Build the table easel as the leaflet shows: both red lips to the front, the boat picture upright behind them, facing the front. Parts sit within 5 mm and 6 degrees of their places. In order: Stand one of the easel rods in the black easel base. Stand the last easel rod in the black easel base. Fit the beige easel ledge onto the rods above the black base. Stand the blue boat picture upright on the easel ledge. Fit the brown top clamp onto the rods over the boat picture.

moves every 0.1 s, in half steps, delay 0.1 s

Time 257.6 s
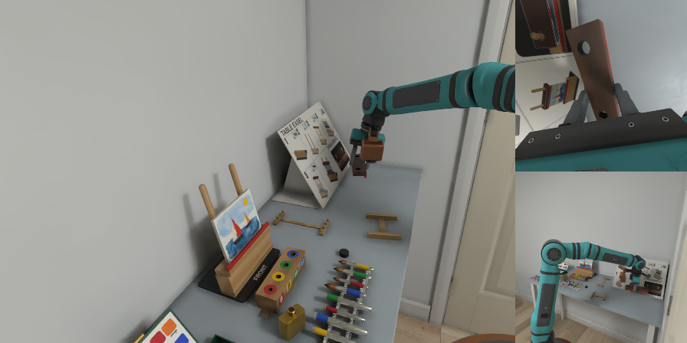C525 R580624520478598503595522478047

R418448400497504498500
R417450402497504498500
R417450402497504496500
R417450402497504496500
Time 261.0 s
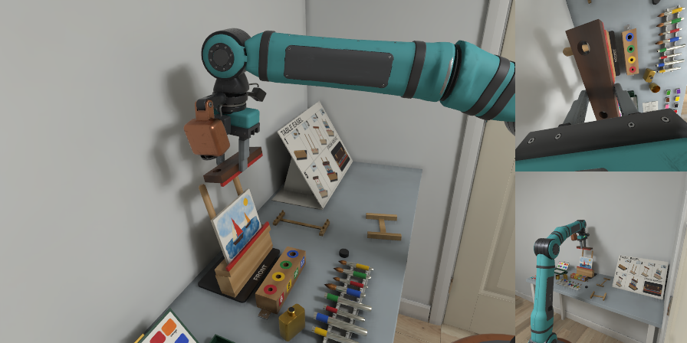C525 R483569413490599506588512454047

R505498503
hold
hold
R482502513
R460508523
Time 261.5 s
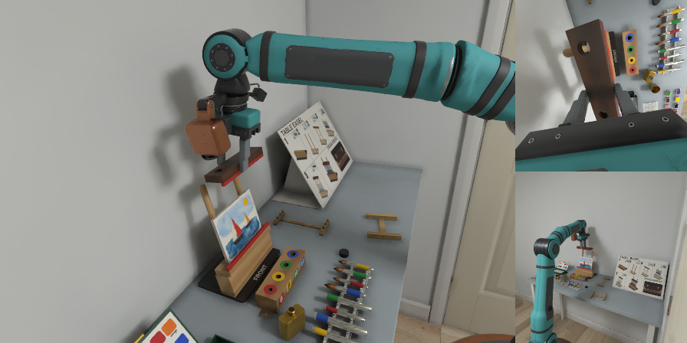C525 R483569414490599506588512454047

R439514535498500499500
R437518536
R456520526498500499500
R478524515
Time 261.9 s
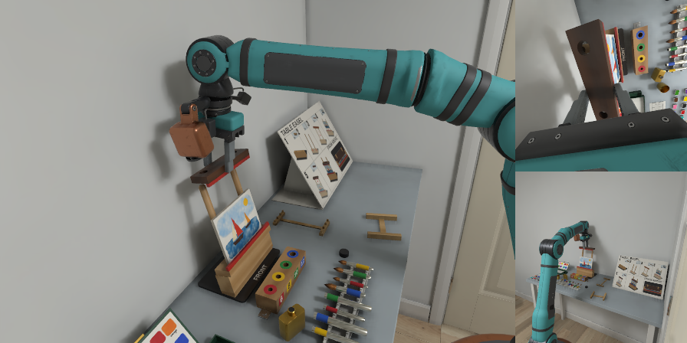C525 R472572420491599505588511454047

R497526505499502497500
R504526500
R508534498498500495500
R512544495497500494500
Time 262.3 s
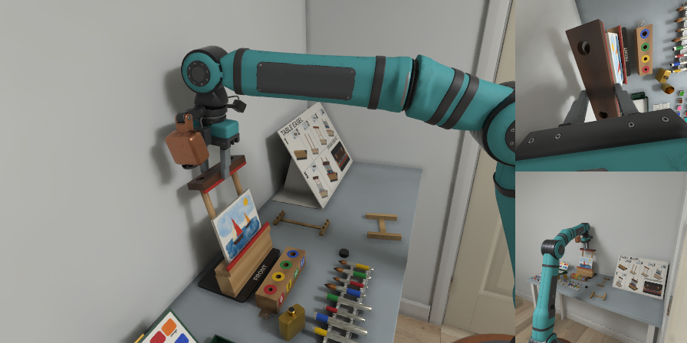C525 R472578420492600504588509453047

R516562493497500494500
R518576492497500494500
R516570491496500491500
R513554493493500487500
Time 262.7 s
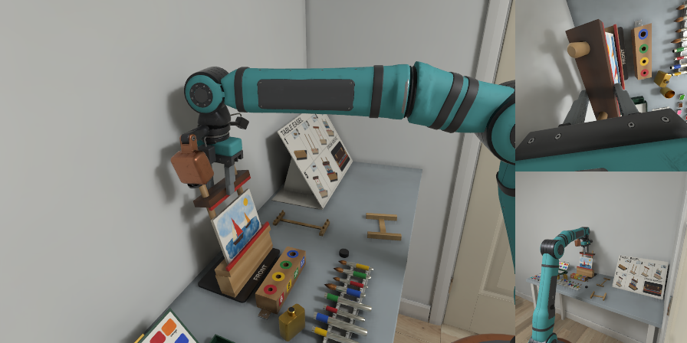C525 R474590419496600502588504453047

R509534496493500487500
R505522498493500487500
R505510498
hold
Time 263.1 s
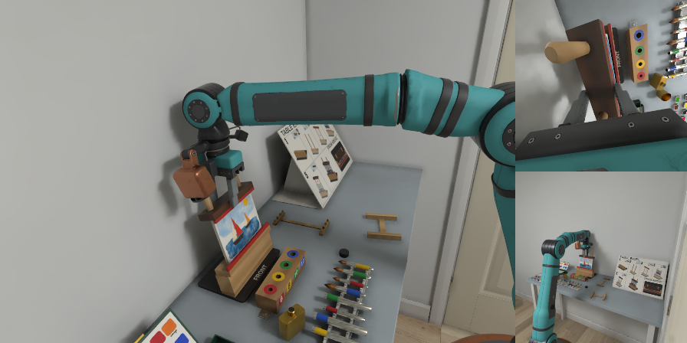C525 R475595418504600498588496453047

hold
R502500501500500500513
hold
hold
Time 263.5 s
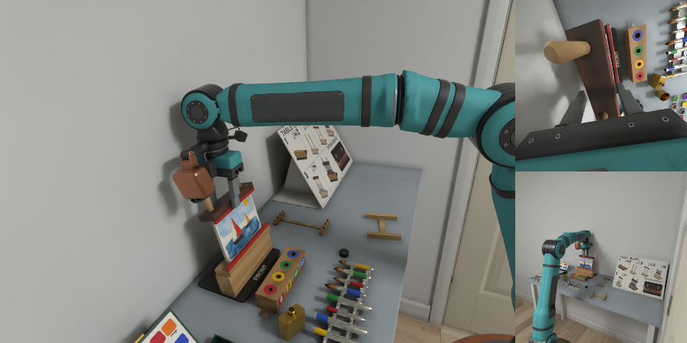C525 R475595418504600498588495453060

hold
R504492500
R502470501
R503442499
R513414493
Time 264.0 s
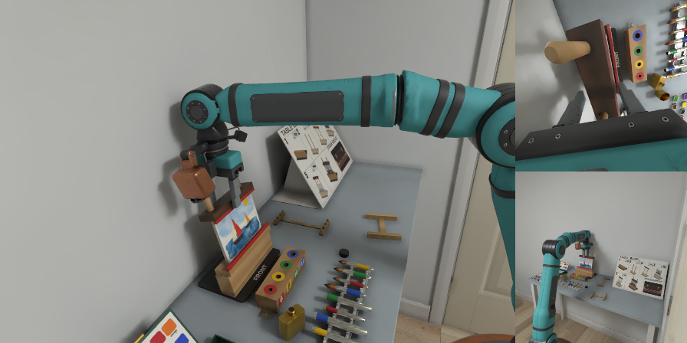C525 R475593418504600498588495453060

R530402487
R558406473
R581418460
R594432454
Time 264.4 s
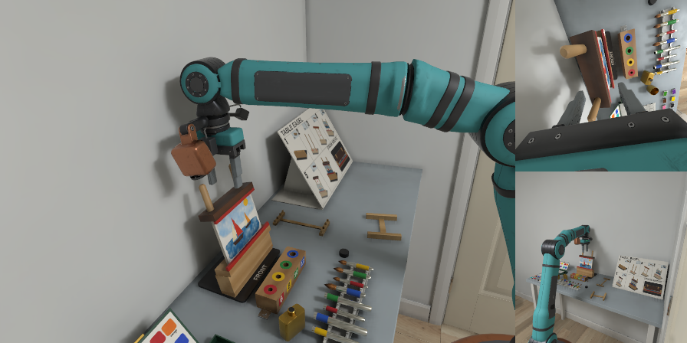C525 R481578415504600498588495453060

R590444456
R571460466
R548472476
R526486487
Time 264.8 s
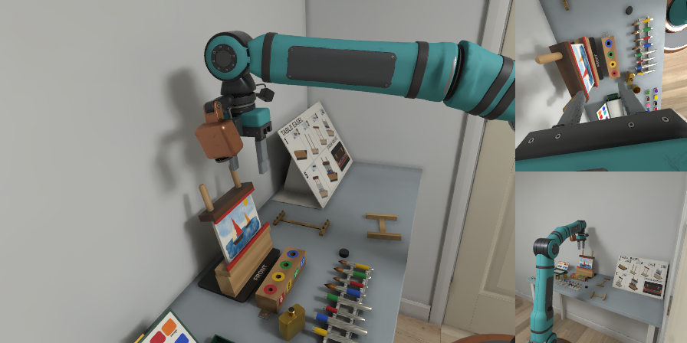C525 R495569408504600498588496453060

R512492495
hold
hold
hold
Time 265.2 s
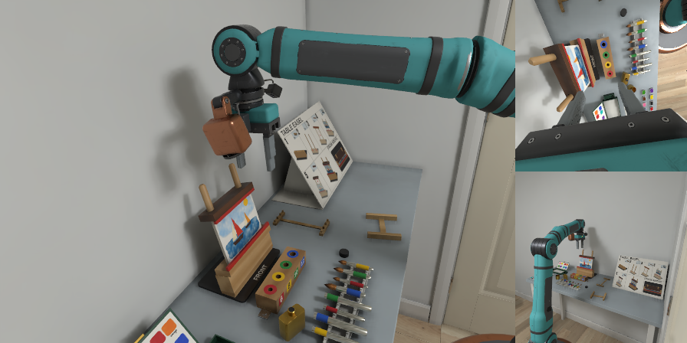C525 R496568407504600498588495453060

hold
hold
hold
hold
